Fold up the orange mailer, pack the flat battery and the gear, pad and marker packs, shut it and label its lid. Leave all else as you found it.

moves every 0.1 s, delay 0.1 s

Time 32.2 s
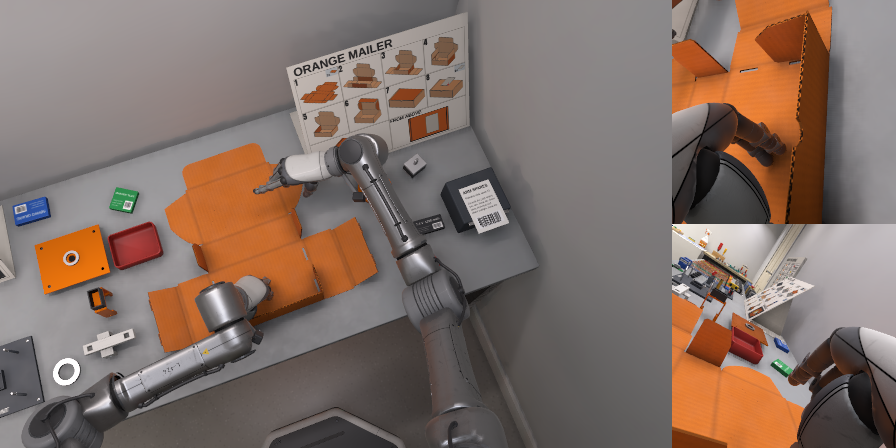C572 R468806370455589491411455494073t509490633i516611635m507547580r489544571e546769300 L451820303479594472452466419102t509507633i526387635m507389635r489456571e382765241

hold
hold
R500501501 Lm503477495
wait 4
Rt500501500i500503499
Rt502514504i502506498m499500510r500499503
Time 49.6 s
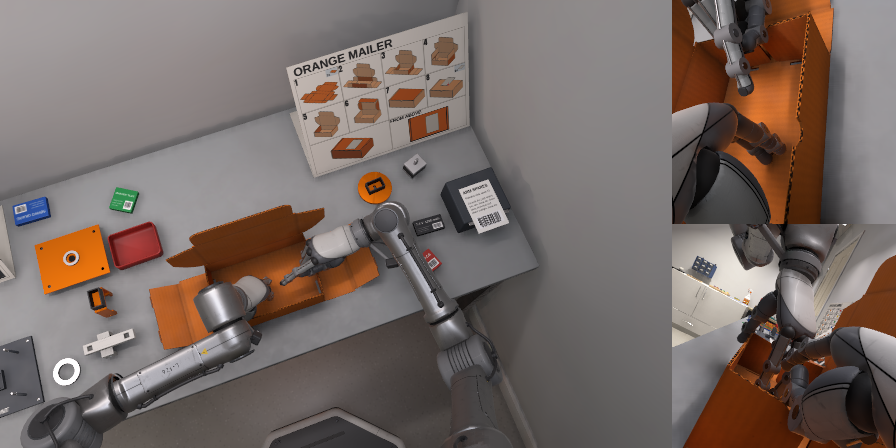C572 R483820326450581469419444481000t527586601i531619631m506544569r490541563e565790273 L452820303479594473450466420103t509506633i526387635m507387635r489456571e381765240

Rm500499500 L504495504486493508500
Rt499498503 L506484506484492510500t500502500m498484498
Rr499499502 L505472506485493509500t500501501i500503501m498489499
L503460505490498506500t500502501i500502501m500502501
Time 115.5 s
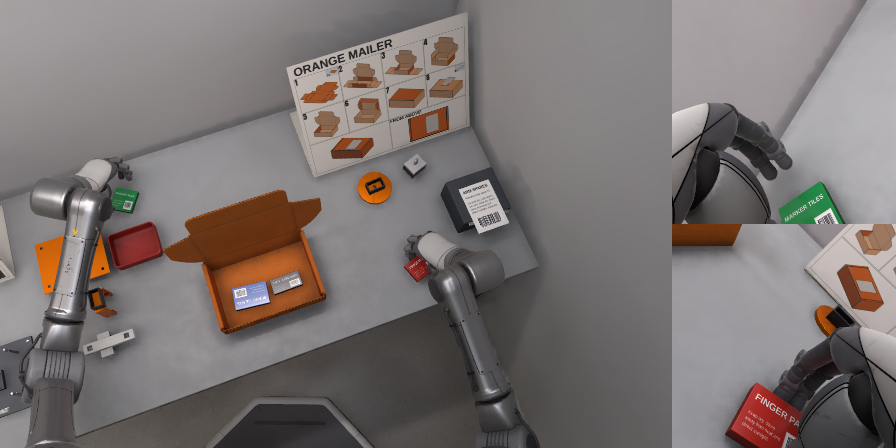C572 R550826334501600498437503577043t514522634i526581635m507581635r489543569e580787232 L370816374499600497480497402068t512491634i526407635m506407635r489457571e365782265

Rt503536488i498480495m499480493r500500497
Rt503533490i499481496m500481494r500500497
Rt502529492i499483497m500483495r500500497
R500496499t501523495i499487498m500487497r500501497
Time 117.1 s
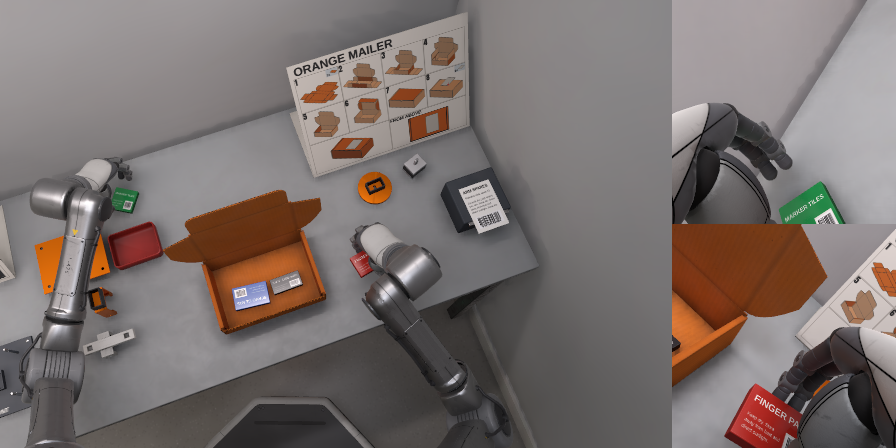C572 R511798329501600497450503587043t514521634i526580635m507580635r489547561e563792246 L370816374499600497480497402068t512491634i526407635m506407635r489457571e365782265

R443500492500507500500t500521495i499490498m499489497
R443500492500507500500t500520496
R443500492501506500500t500520496
R445502492501506500500t500519496i499491498m500490497
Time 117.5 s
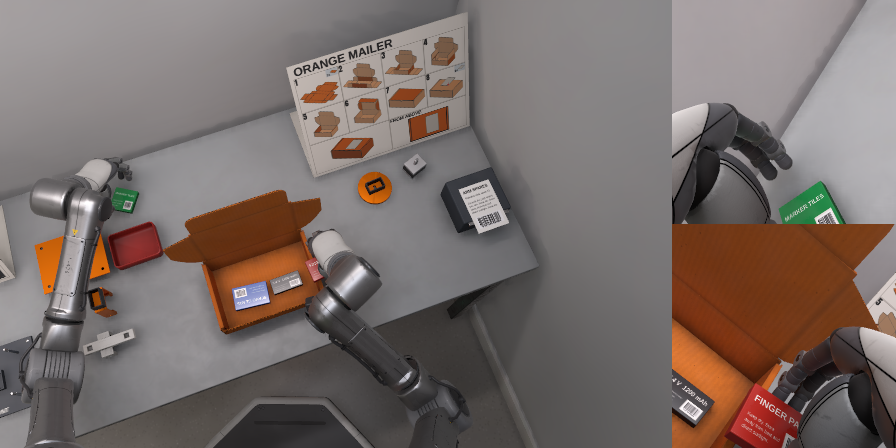C572 R490799326501600497459503591043t514521634i526580635m507580635r489547561e550796250 L370816374499600497480497402068t512491634i526407635m506407635r489457571e365782265

R451513492500506500500t500519496e476502509
R461528494500505500500t500519496e488502502
R479543497t500521495e498505488
R494550498t500521495i499490498m499489497e504507479
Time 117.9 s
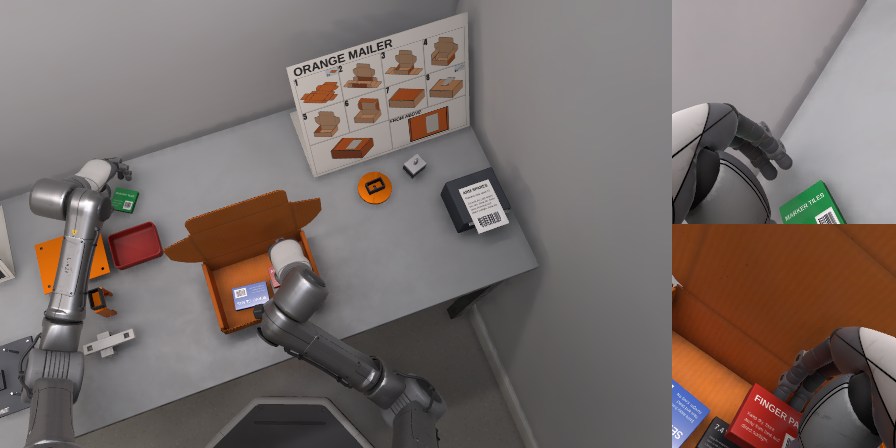C572 R470807324502600497466503594043t514521634i526580635m507580635r489547561e538798253 L370816374499600497480497402068t512491634i526407635m506407635r489457571e365782265

R501537498t500522495e507505483 L501498499
R502520498t500522495
R502510499500500501500t500522495
R502507499t500522495
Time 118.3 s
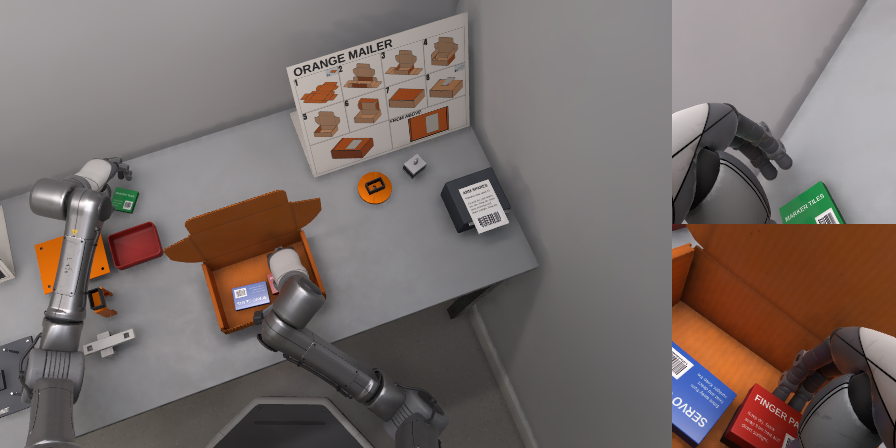C572 R470820323501600497466503594043t514521634i526580635m507580635r489547561e539800246 L370816374499600497480497402068t512491634i526407635m506407635r489457571e365782265

R502504499t500522495
Rt500522495
Rt500522495
Rt500522495
Rt500522495
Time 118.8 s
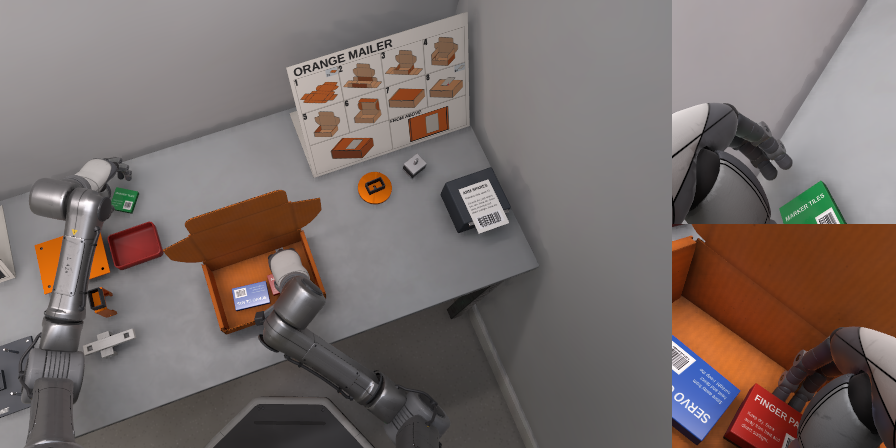C572 R470822323501600497466503594043t514521634i526580635m507580635r489547561e539800245 L370816374499600497480497402068t512491634i526407635m506407635r489457571e365782265

Rt500522495
R502500500t500522495
Rt500522495
R502500499t500522496
Rt500522495
Rt500522495
Rt499521496
Rt500511498i500495499m500494498
Rt500501500i500500501m500499500
Rt500499500i500501500m500501500
hold
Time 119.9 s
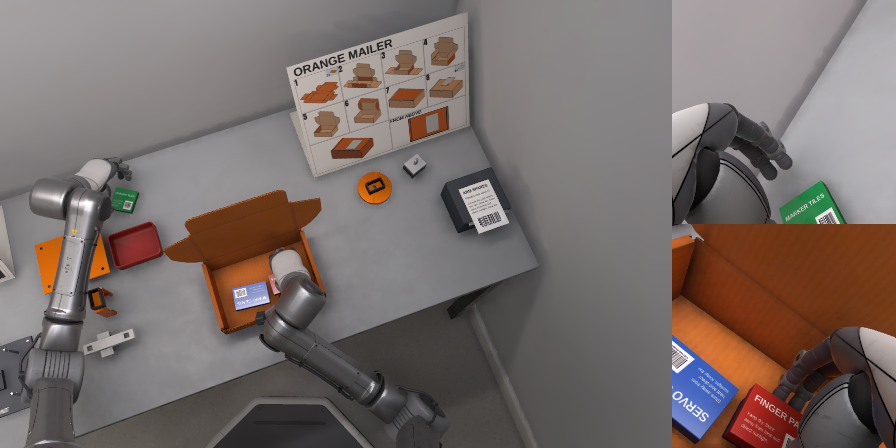C572 R470822323501600497466503594045t513520634i526581636m507581635r489547561e540800245 L370816374499600497480497402068t512491634i526407635m506407635r489457571e365782265

Ri500501500m500501500
Rt500499500i500501500m500501500
Rt499495500i500505500m500505500
Rt499492500i500507500m500508500r500498505
Rt499495500m500506500r500497507
Ri500503500r500497507
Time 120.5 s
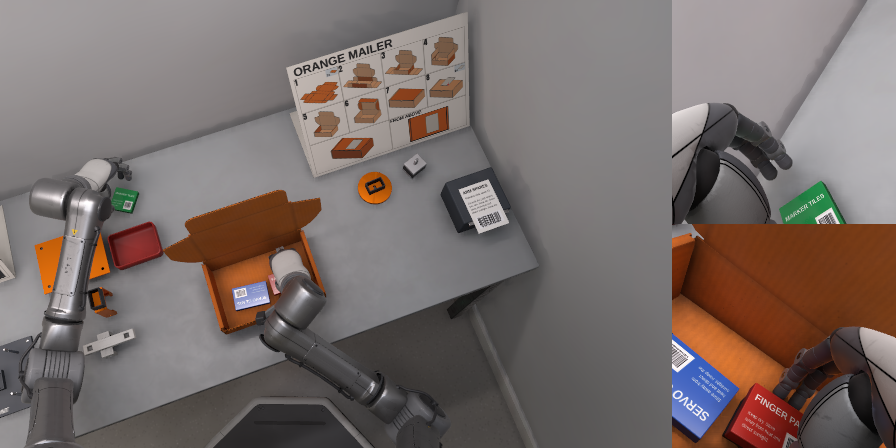C572 R470822323501600497466503594055t513515634i526586635m507586635r489546562e540800245 L370816374499600497480497402068t512491634i526407635m506407635r489457571e365782265

Rr500499506
hold
R501487499
R501466499r500500501
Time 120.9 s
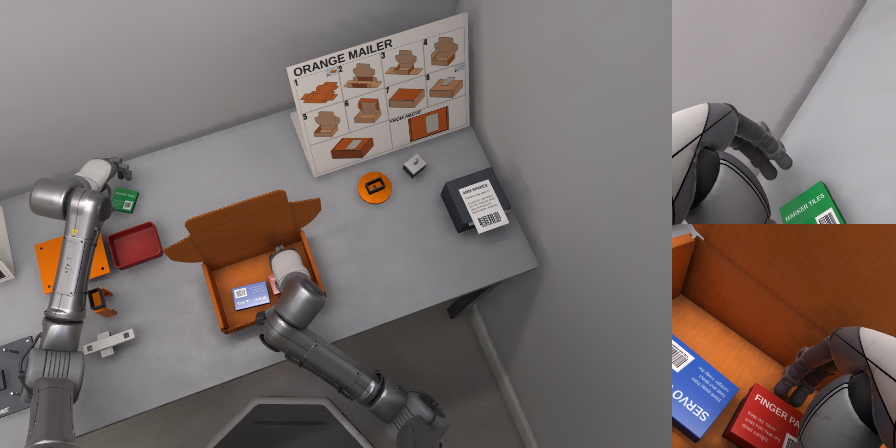C572 R470822323501600497466503594061t512512634i526589635m507589635r489543570e540800246 L370816374499600497480497402068t512491634i526407635m506407635r489457571e365782265

R503450499500499500500t500501500i500499500m500499500
R507447498500496500500
R514456500500492500500
R522473502500486500500t500508499i499496499m500496499r500500499
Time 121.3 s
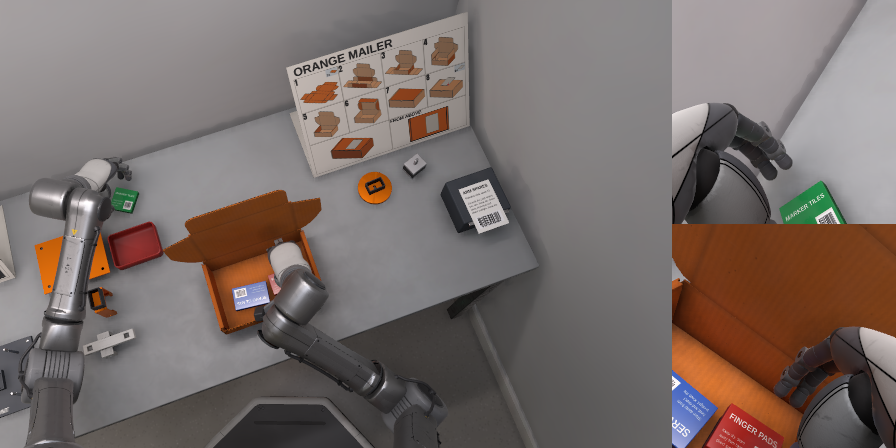C572 R471805323501600498464503593059t512513634i526588635m507588635r489543571e538798252 L370816374499600497480497402068t512491634i526407635m506407635r489457571e365782265

R529488503500482500500t500501500i500499500m500499500r500500501
R531496504500481500500t500501500i500499500
R530498504500481501500t500510499i500494500m500495500r500500499
R529498504500481501500t500501500i500499500m500499500r500500499
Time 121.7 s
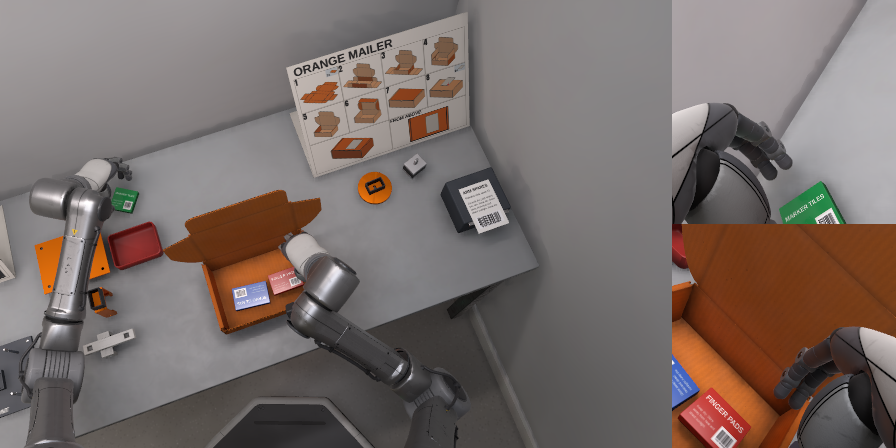C572 R482798325502600498443502582055t513516634i526587635m507587635r489543572e551793256 L370816374499600497480497402068t512491634i526407635m506407635r489457571e365782265

R529499504500481501500t500503500i500497500m500496500r501500500
R530499504500481501500t500504500i500497500m500497500r501500500
R530499504500481501500t501515497i499492499m500492498r500501498
R530498504500481500500t500501500i500498500m500499500r499500500
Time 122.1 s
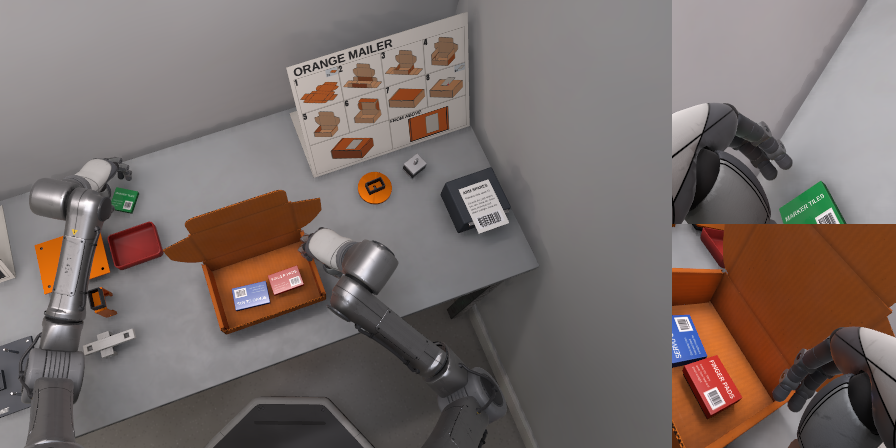C572 R494798327501600499423502563046t514521634i526582635m507582635r490543571e566787256 L370816374499600497480497402068t512491634i526407635m506407635r489457571e365782265

R530498504500481500500t500498501i500498501m500498501
R529499504500482501500t499500500i500499500m500499500
R529499503500482501500t500499500i500499500m500499500r500500501
R529499503500481501500t500501500i500498500m500497500
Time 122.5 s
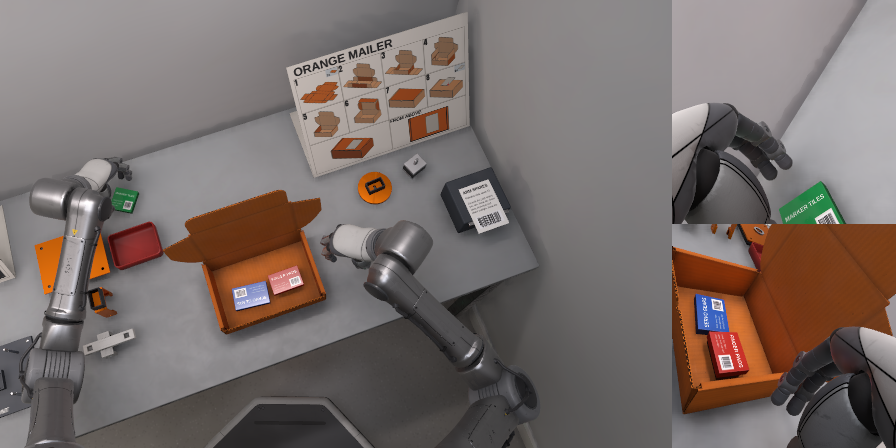C572 R506797329501600500408501539038t514525634i525578636m507579635r489543571e578778257 L370816374499600497480497402068t512491634i526407635m506407635r489457571e365782265

R530499504500481500500t500507499i500495500m500496500r500500499
R529499505499482500500t500499500i500499500m500500501r501500500
R525499504499484500500t500501500i500498500m500498500
R519498502500488500500t500504499i500497499m500497499r500500499
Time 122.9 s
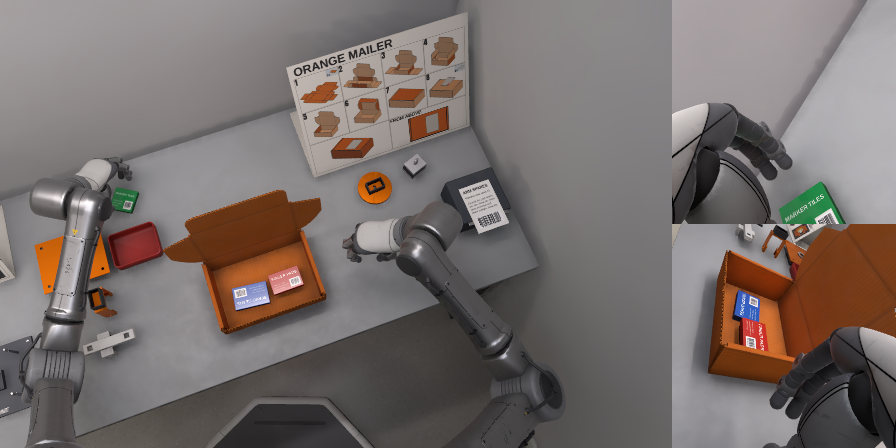C572 R520797331501600500400501510031t515528633i525575635m507576635r490543571e587768260 L370816374499600497480497402068t512491634i526407635m506407635r489457571e365782265

R512498501500492500500t501514497i499492498m500492497r500500497
Rt500499501i501500500m500499500r499500501
Rt499502500i500499500m500498500r500500501
Rt498492502i501504501m500503502r500500502
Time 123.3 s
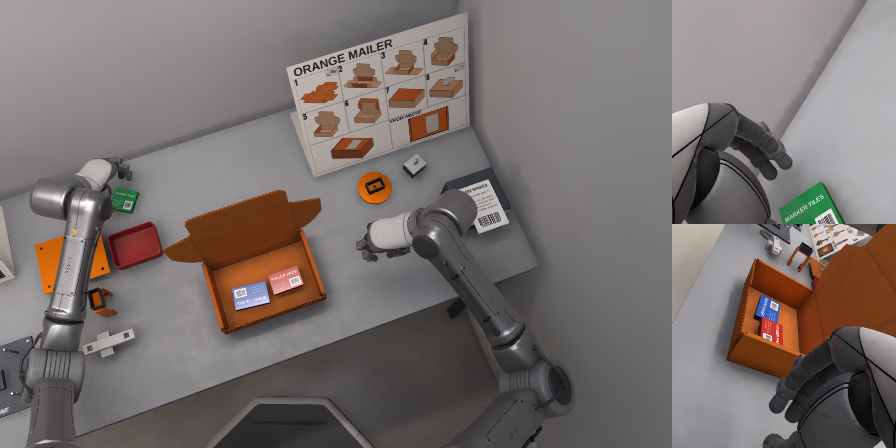C572 R524797332500600500400500500018t516536632i525570634m507571633r489543569e588766260 L370816374499600497480497402068t512491634i526407635m506407635r489457571e365782265

hold
Ri500502501
hold
R499499498
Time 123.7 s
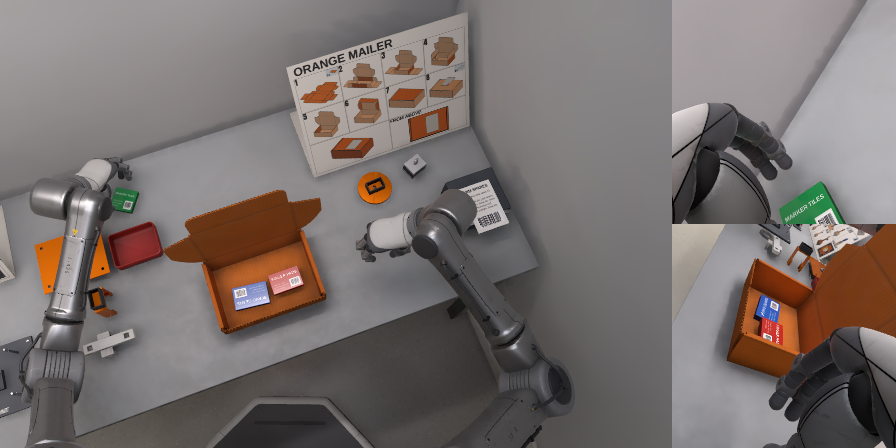C572 R524797332501600500400501500030t515528634i526574636m507573635r489543571e588766261 L370816374499600497480497402068t512491634i526407635m506407635r489457571e365782265

hold
R499499499
hold
hold
L499512499
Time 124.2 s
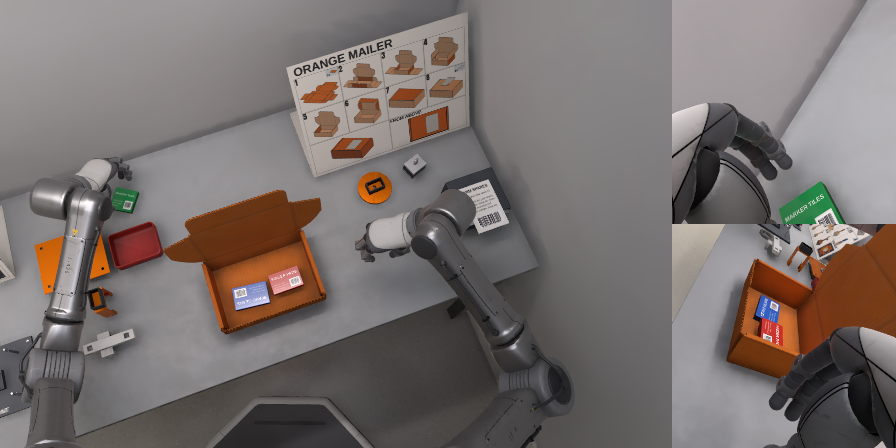C572 R524797332501600500400501500030t515528634i525574636m507573635r489543571e588766261 L370816374499600497480497402068t512491634i526407635m506407635r489457571e365782265

L497524498
L497525497
L499517498
L500508499
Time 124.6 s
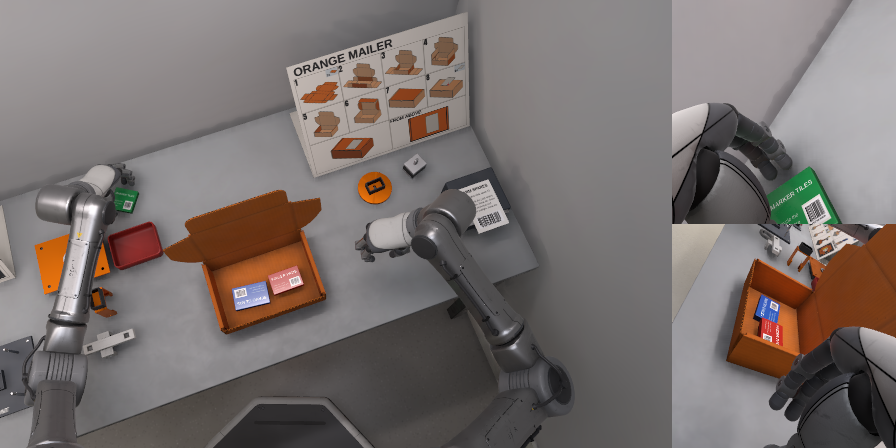C572 R524797332501600500400501500030t515528634i525574636m507573635r489543571e588766261 L369824373499600497480497402068t512491634i526407635m506407635r489457571e366784264

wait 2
L500499499t500499500i500502500m500502500
Lt501496500i500505500m500505500
Lt501493500i500509500m500509500
Lt502491500i500505500m500505500
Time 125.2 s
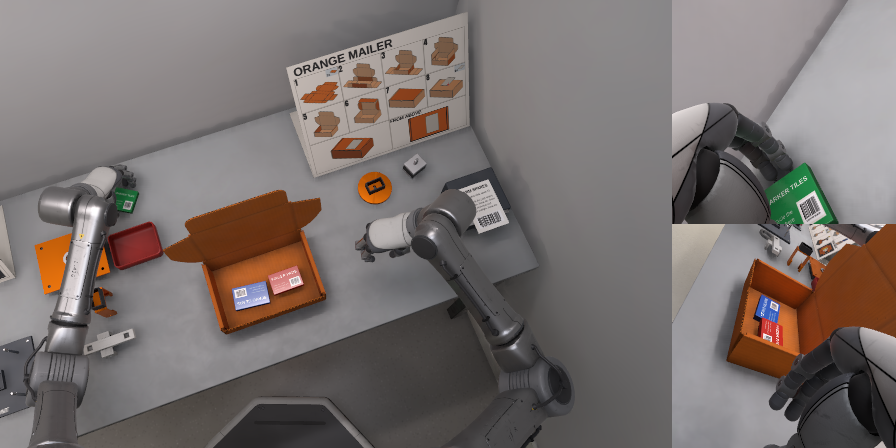C572 R524797332501600500400501500030t515528634i525574636m507573635r489543571e588766261 L369826373499600497480497402062t512489634i526410635m506410635r489457571e366784264

Lt501496500i500505500m500505500
Lt500501500i500501500m501500500
Lt500487498i499508499m500507498r500500499
Lt502471494i499514498m500514497r500500497
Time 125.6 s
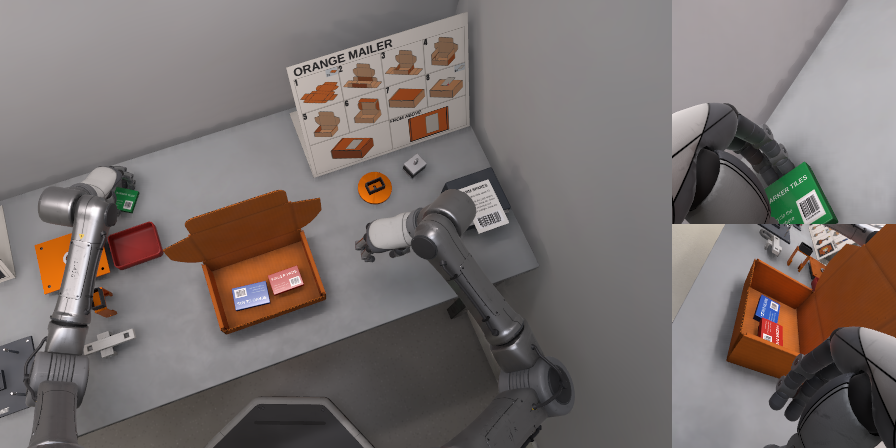C572 R524797332501600500400501500030t515528634i525574636m507573635r489543571e588766261 L369826373499600497480497402054t513485634i526415635m507415635r489457571e366784264

Lt504460489i498519497m499519495
Lt503463490m499517495r500500497
Lt503465491i498519496m499518495r500500497
Lt502470493i499517497m500516496r500500497
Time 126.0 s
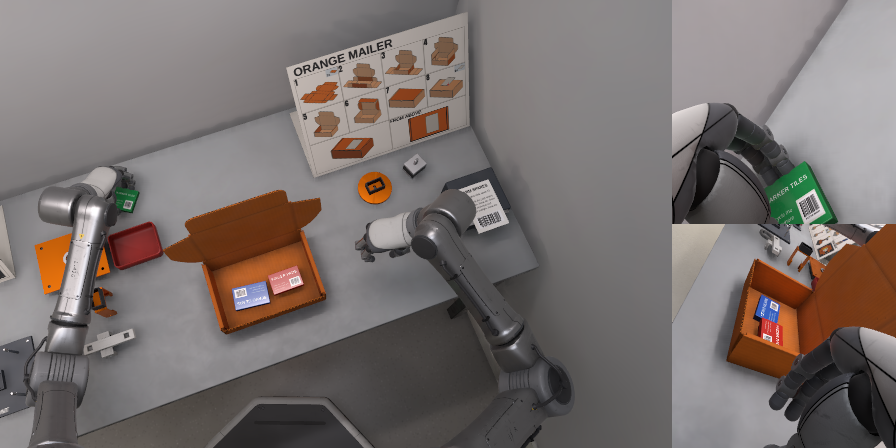C572 R524797332501600500400501500030t515528634i525574636m507573635r489543571e588766261 L369826373499600497480497402050t513482634i526416635m507416635r489457568e366784264

Lt501476495i499514498m500513497r500499497
L500496499t501483497i499510499m500509498r500499497
L500480499t500488498i499507499m499507499r500499497
L500462499t500491499i499505499m500505499r500499497e497493508
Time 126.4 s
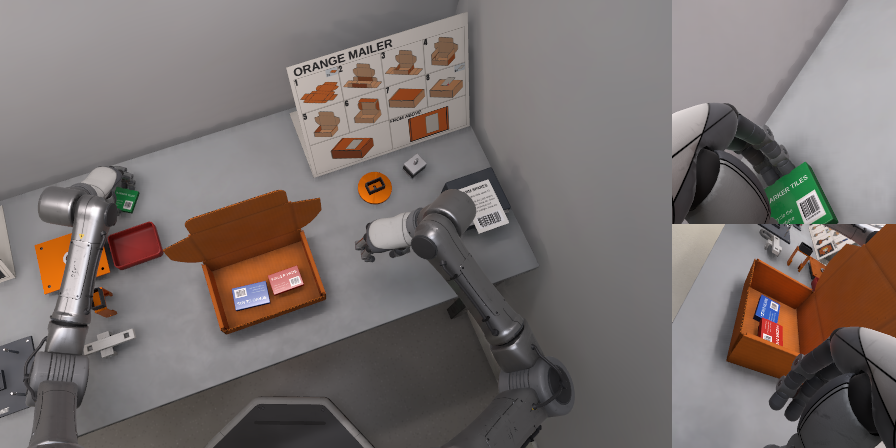C572 R524797332501600500400501500030t515528634i525574636m507573635r489543571e588766261 L369825373499600497480497402050t513483634i526417635m507416635r489456564e366784264

L500452499t500491499
L500451499t501485498i500507499m500507498r500499498
L500451499t501478497i499510499m499510498r500499499
L500453499t502474495i499512498m499512497
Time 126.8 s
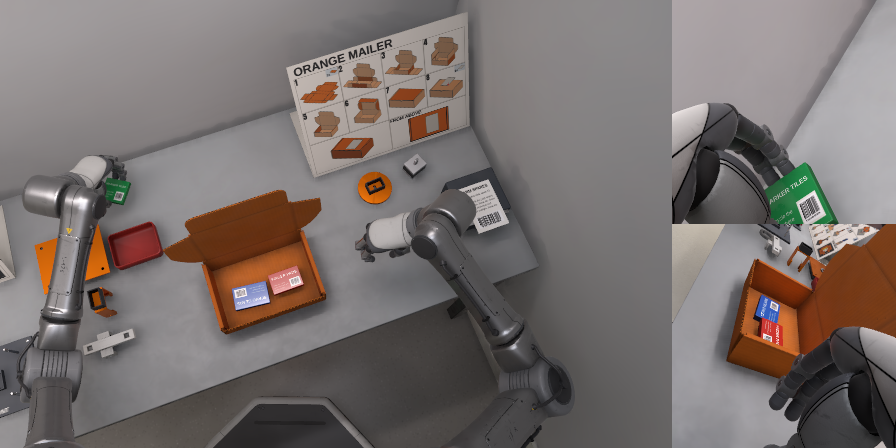C572 R524797332501600500400501500030t515528634i525574636m507573635r489543571e588766261 L369808373499600498480498402051t513484634i526417635m507416635r489455561e364781266

L500462499t502475495
L500473499t501476495
L500486499t501477496
Lt501479497i499511499m500511498
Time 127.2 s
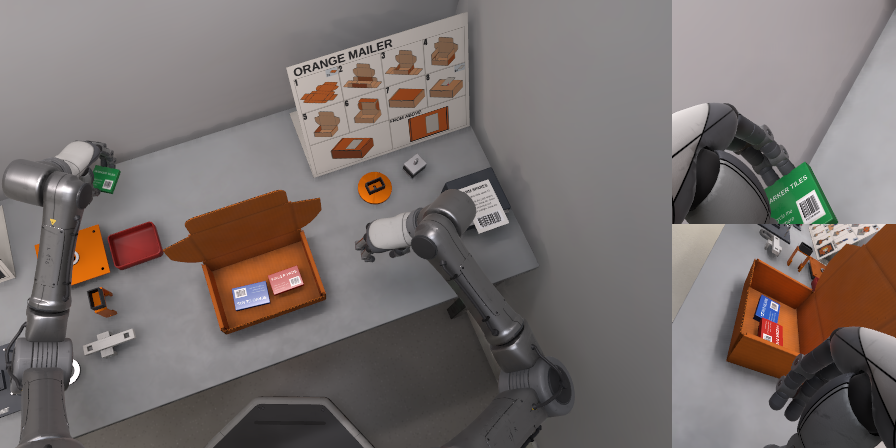C572 R524797332501600500400501500030t515528634i525574636m507573635r489543571e588766261 L369792373499600498480498402050t513483634i526417635m507416635r489454560e361776270

Lt501479497
Lt501480497i499510499m500510498
Lt501482497i499509499m500509498 B500499501
Lt501484498i499508499m500508498 B497495509
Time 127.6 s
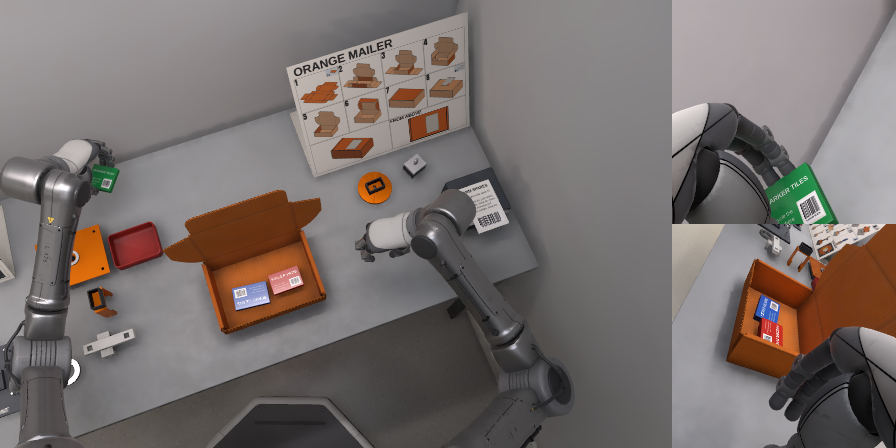C572 R524797332501600500400501500030t515528634i525574636m507573635r489543571e588766261 L369791373499600497480497402051t513484634i526417636m507417635r489454560e361776271

Lt500485498i500507499m499507498 B492487525
Lt500485498 B486477542
Lt500485498 B482468555
Lt500485498i499507499 B479463564
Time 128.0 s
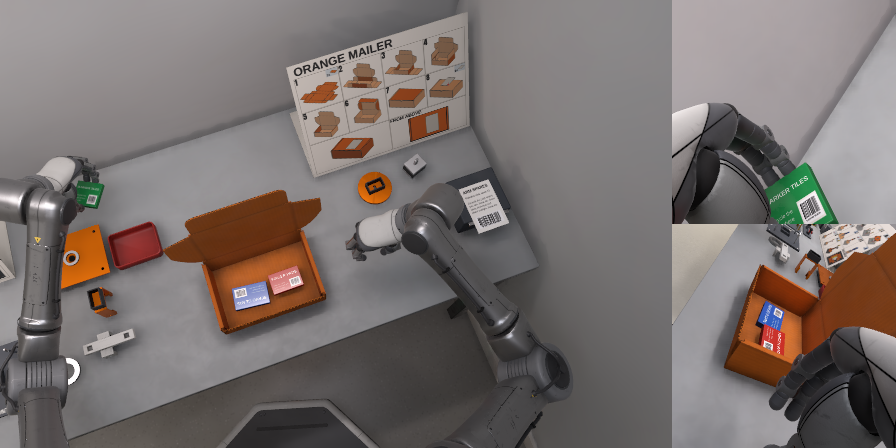C572 R518797333501600500400501491030t515528634i525573636m507573635r489543571e589766266 L360792361500600497489497401051t513484634i526417636m506416635r489454560e361776261

Lt501484498 B478461567
Lt501484498 B479463565
Lt501483498i499508499 B482468558
Lt501483497m500508498 B486475545
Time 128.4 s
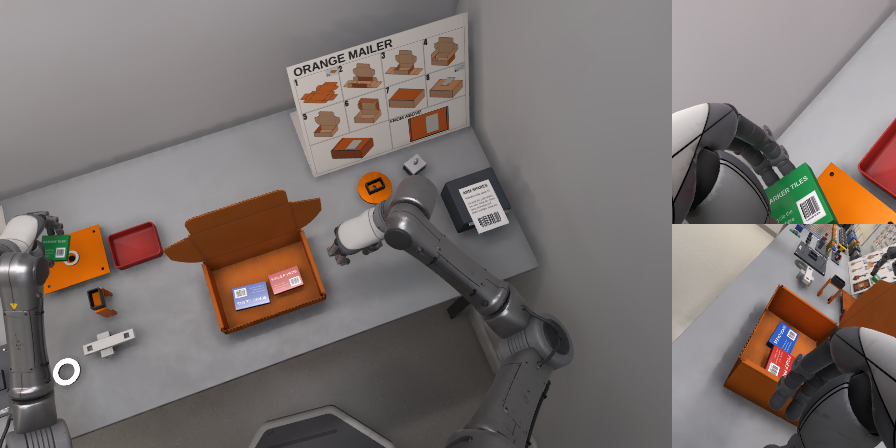C572 R508797332501600500404500473030t515528634i525573636m507573635r489543571e590766280 L348791329500600497508497400051t513484634i526417636m506416635r489454560e367776232

L499500500t501483497 B491484528
Lt501482497
Lt501481497i500509498m500509498
Lt501480497i500510498
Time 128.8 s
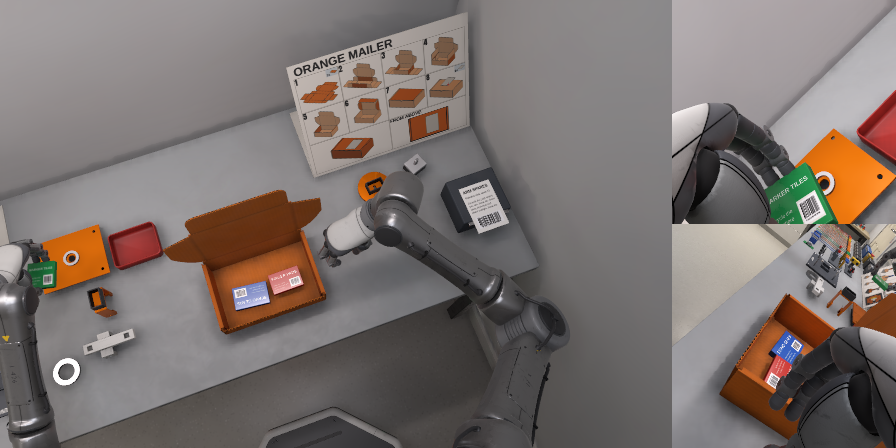C572 R504797332501600500406500466030t515528634i525573636m507573635r489543571e589766287 L345791318500600498515498401051t513484634i526417636m507416635r489454560e372776219

Lt501480497m500510498
Lt501480497
Lt501480497
Lt501480497
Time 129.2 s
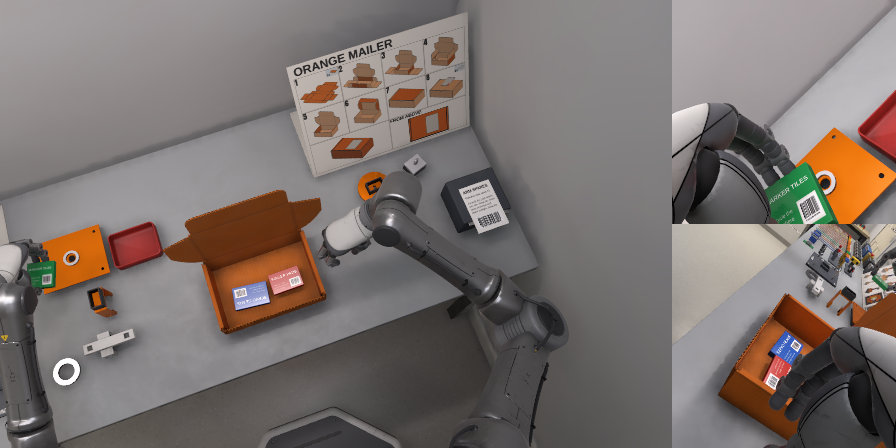C572 R504797331501600500406501466030t515528634i525573636m507573635r489543571e589766287 L345791318500600497515497401051t513484634i526417635m507417635r489454560e372776219

Lt501481497
Lt501481497i499509499m499509498
Lt501481497
Lt501481497
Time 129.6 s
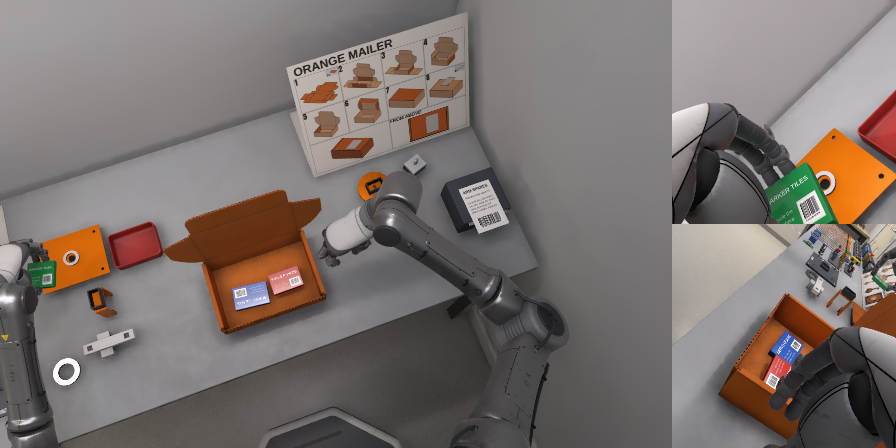C572 R504797332501600500406501466030t515528634i525573636m507573635r489543571e589766286 L345791318500600497515497401051t513484634i526417635m507417635r489454560e372776219

L515500494t501481497
L536503488500499500500t501481497
L549505484500498500500t501481497
L552505483500497500500t501481497
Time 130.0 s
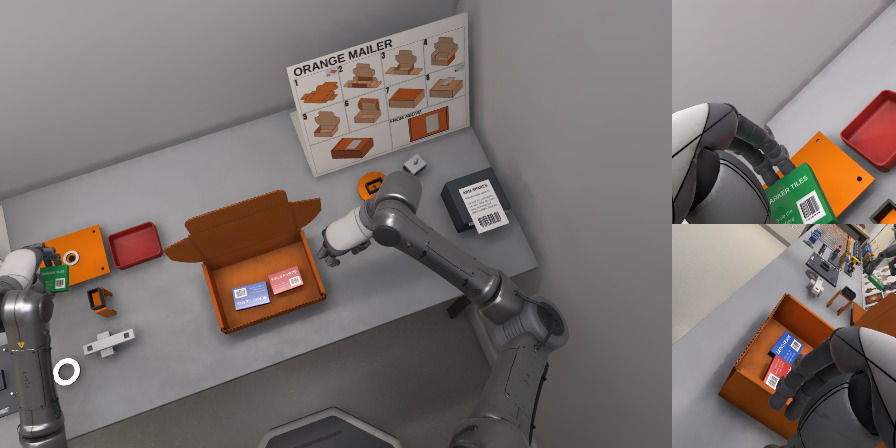C572 R504797331501600500406501466030t515528634i525573636m507573635r489543571e589766286 L357793315500600498516498401051t513484634i526417635m507417635r489454560e377782215

L552505483t501481497
L552506484499498499500t501481497
L551506484499498499500t501481497
L551505483499498500500t501481497
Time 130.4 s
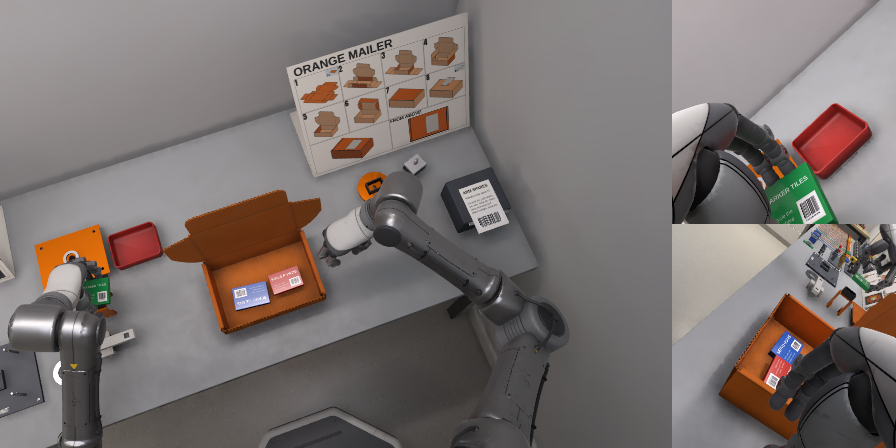C572 R504797332501600500406501466030t515528634i525573636m507573635r489543571e589766287 L376794309500600498519498402051t513484634i526417635m507417635r489454560e385788212

L551505483499498500500t501481497
L552506484499498500500t501481497
L553505491499498499500t501481497
L553504498499497499500t501481497
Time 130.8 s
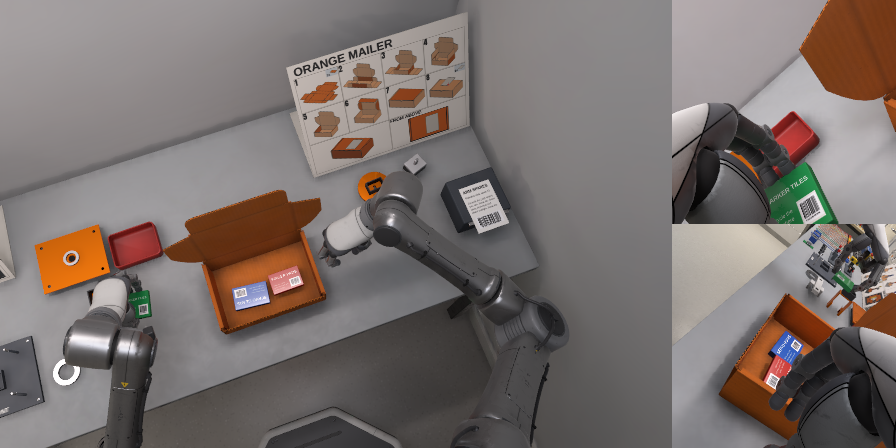C572 R504797331501600500406501466030t515528634i525573636m507573635r489543571e589766287 L400797303500600498523498403051t513484634i526417635m507417635r489454560e399796208

L553502505500497500500t501481497e520502514
L552501510500497500500t501481497e509497518
L551501513500497499500t501481497e504493523
L551501513500496499500t501481497e502490527
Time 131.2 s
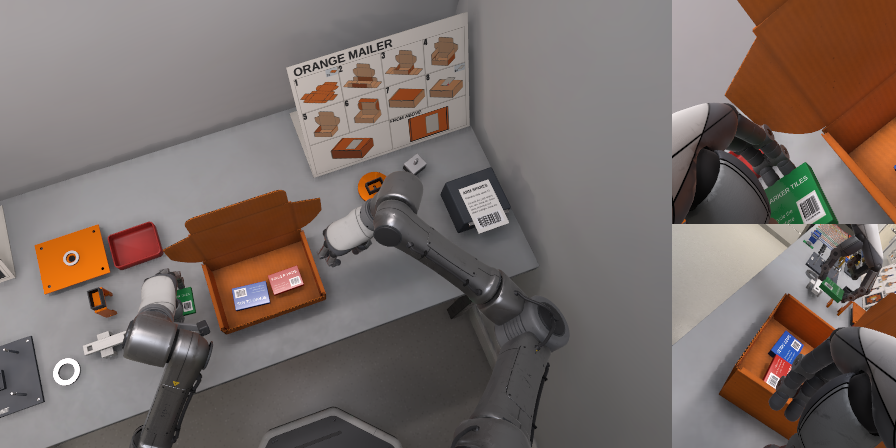C572 R504797332501600500406501466030t515528634i525573636m507573635r489543571e589766287 L420798306500600498527498404051t513484634i526417635m507417635r489454560e405797213

L551501513500496499500t501481498e498486530
L550501513500497499500t501481498e497483533
L544511511500497499500t501482498e499486527
L536525509500497499500t501482497e499491517
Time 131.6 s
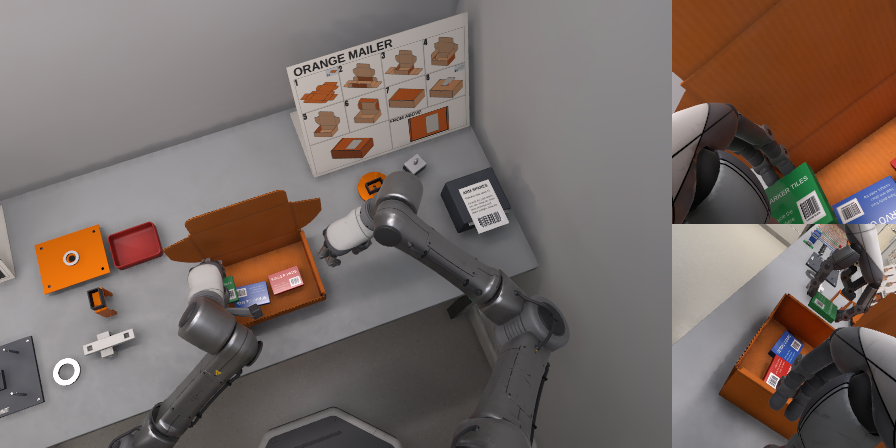C572 R504797332501600500406501466030t515528634i525573636m507573635r489543571e589766287 L441799313500600498533498406051t513484634i526417635m507417635r489454560e405792225

L522539505t501483497i499508499m500508498e500500501
L508547501t501484497e500506488
L500539498t501484498
L498523498t501482497
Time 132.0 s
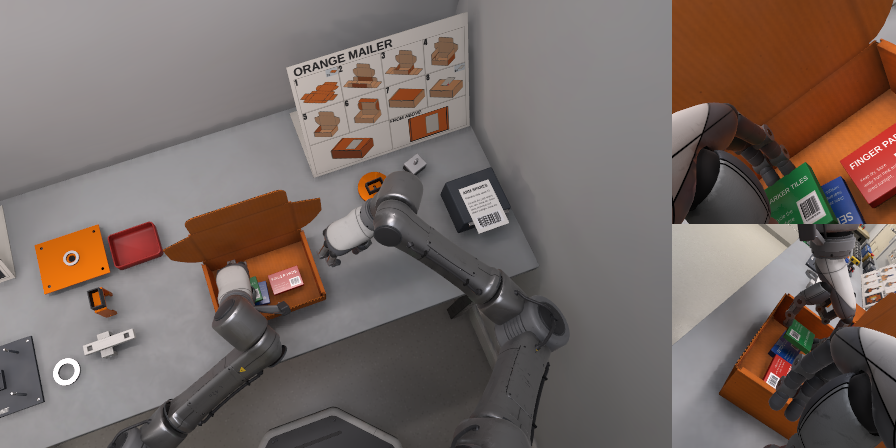C572 R504797332501600500406500466030t515528634i525573636m507573635r489543571e589766287 L449816315500600497535497406051t513484634i526417635m507417635r489454560e405791227

L499511499t501480497i499509499m499509498
L499508499t501480497
L499505499t501480497
Lt501481497
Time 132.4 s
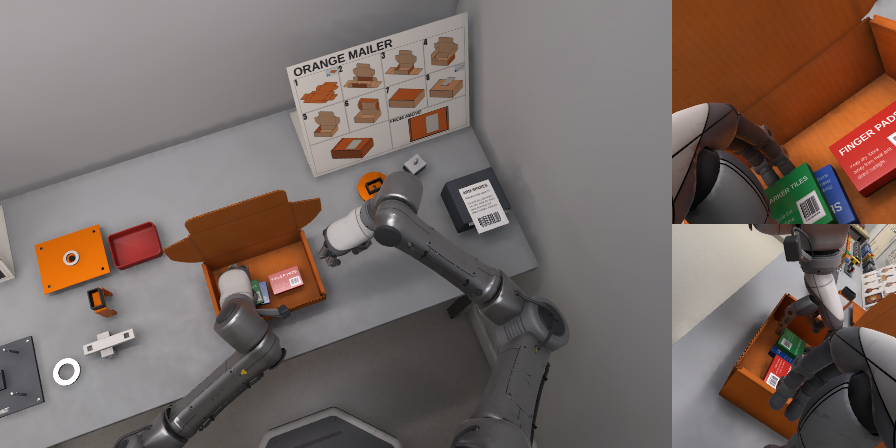C572 R504797332501600500406500466030t515528634i525573636m507573635r489543571e589766287 L449821315501600497535497406051t513484634i526417635m506417635r489454560e405792224

Lt501481498m500509498
Lt501481498
Lt501482498
Lt501482497
Lt501483497i499508499m500508498
L498500498t501484498
Lt501484498
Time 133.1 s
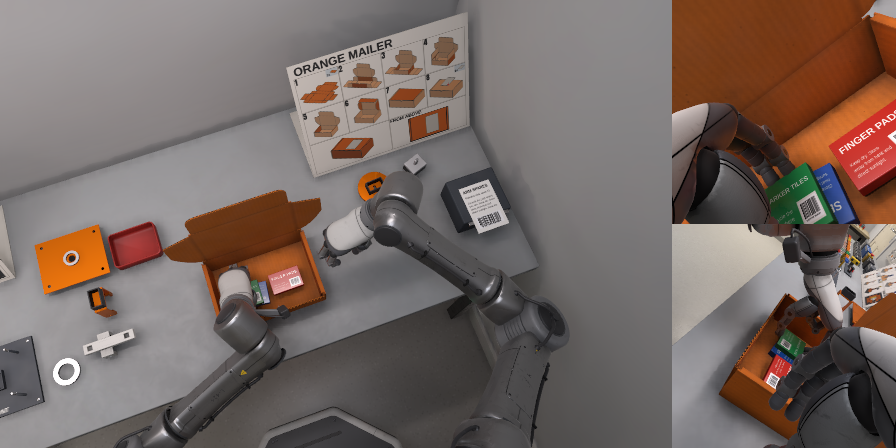C572 R504797332501600500406500466030t515528634i525573636m507573635r489543571e589766287 L449821315501600498535497406051t513484634i526417635m507417635r489454560e405793224

Lt501483498
Lt501482497
Lt501482497
Lt501488499i499505500m500505499
Lt500497500i500501500m500501500
Lt500501500i500499500m500499500
hold
Lt500501500i500499500m500499500
Lt500501500i500499500m500499500
L500499499t499504500i500496500m500496500
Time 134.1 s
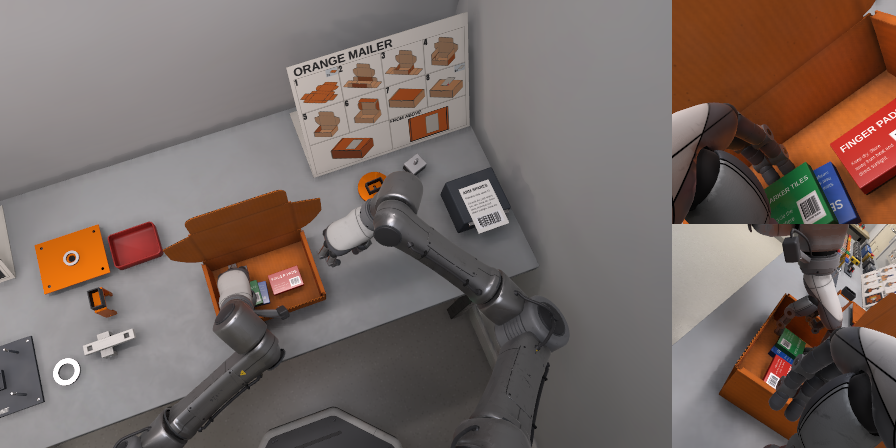C572 R504797332501600500406500466030t515528634i525573636m507573635r489543571e589766287 L449822314501600498535497406055t513486634i526415636m507414635r489454560e405793223

Lt499506500i500493500m500493500r500501504
Lt499505500i500493500r500503507
Lt500502500r500503507
L500492499t501497500i500504500m499504500r500501507
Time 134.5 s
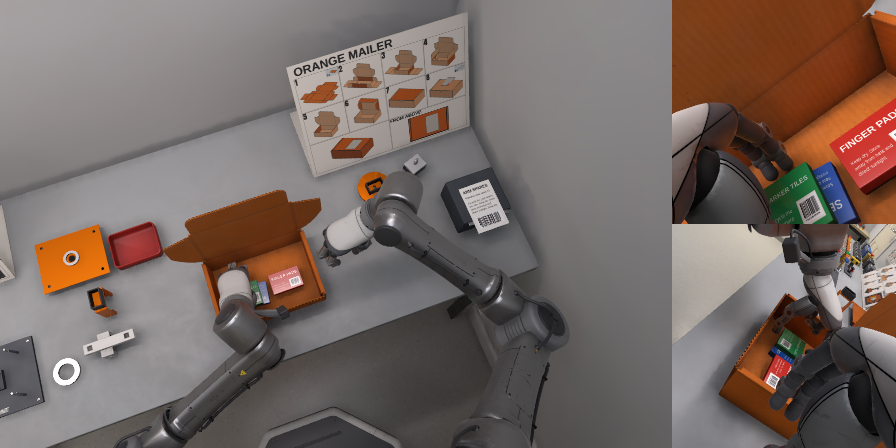C572 R504797332501600500406500466030t515528634i525573636m507573635r489543571e589766287 L449822314501600498535497406067t512491634i526408636m507408635r489457567e405793223

L500472498t501493500i500504500r500500505
L500453498t502490500i500506500m500507500e499491517
L500445498502500501500t502489500i500507500m500508500e499488522
L499444500505500502500t502490500i500509500m500510500e499487522
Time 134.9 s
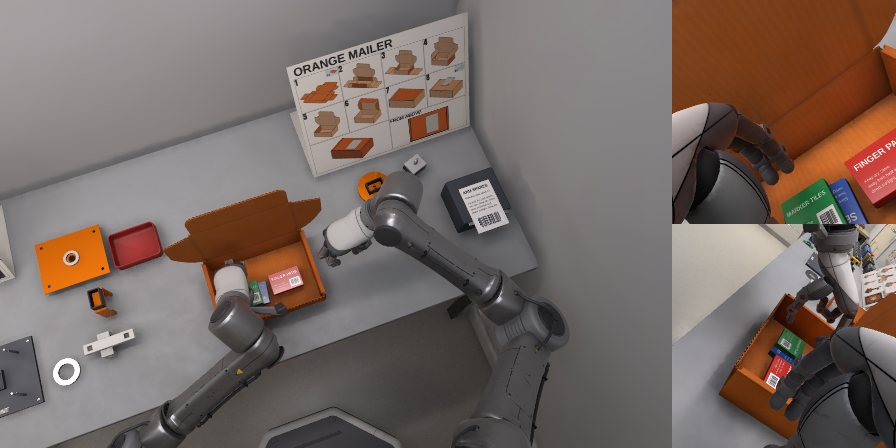C572 R504797332501600500406500466030t515528634i525573636m507573635r489543571e589766287 L449808314501600498535498406054t513484634i526413636m507414635r489457571e405791226

L498444502508500503500t500497500i500505500m500505500e499487521
L497444503510500504500t500497500i500506500m500505500e498485522
L497444503512500505500t500496499i499504499m500503499r500500499e497484522
R495500497t500501500i500499500m500499500 L496445504513500505500t500501500i500501500m500501500r501500500e496482522
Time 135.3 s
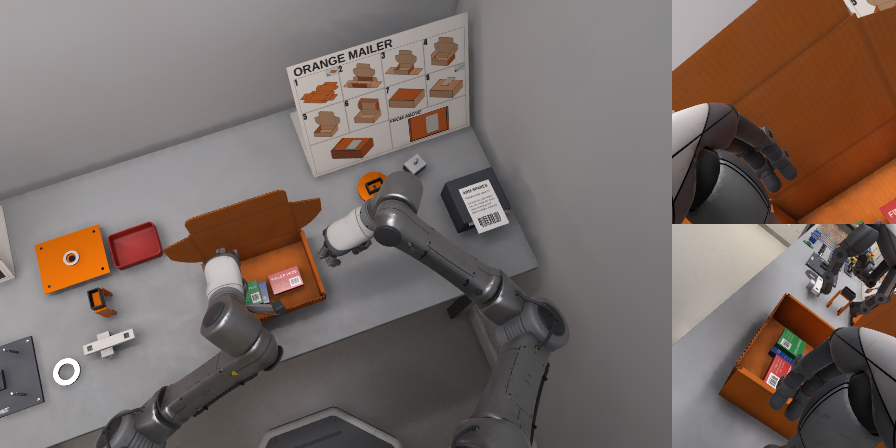C572 R504797332501600500406500466030t515528634i525573636m507573635r489543571e589766287 L448785316496599511535512407039t514477634i526421636m507422635r489457571e404786235

R481503492 L496445504513500505500t500500499i500501500m500501500e496481523
R469507486 L496446505512500505500t500491498i500506499m500505499r500500499e497479524
R464511484500499500500t500505499i500497499m500498499 L495447506512500505500t500499500i500501500m500501500r499500500e497478524
R468516486t500502500i500497500m500498500 L494451512512500504500m500498500e495477522
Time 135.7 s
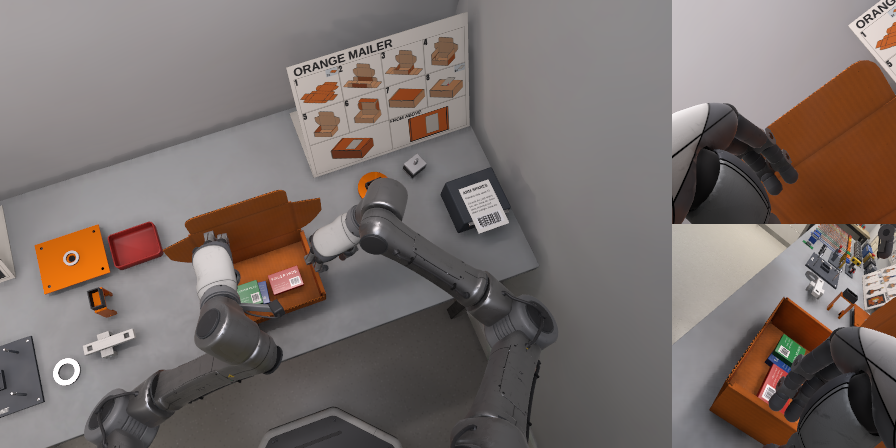C572 R495799328501600500406501466028t515529634i525573636m507572635r489543571e585768287 L446762319489595529533531411030t515472633i526426635m507426635r490457571e402778244

R479526491501499501500t500505499i500497499m500497499 L489466526509500503500m500497501r500500501e492478518
R491533495t500498500i500501500m500501500 L485484538505500502500t500499500i500502500m500502500e490482511
R498531497t500501500i500498500m500498500 L485506539503500501500t500495499m500503499e490492502
R499524498t500502501i500497501m500496501 L488520530t500500501i500501500m500501500e491501495
